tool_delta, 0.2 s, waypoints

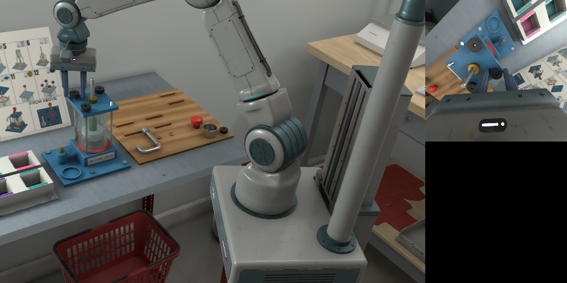R -286 700 1238, 0 100 0, -99 0 -12, 32. Base. Camera 1750, 6 55 83, 99 -12 0

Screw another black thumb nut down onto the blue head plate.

R500500500500500478500
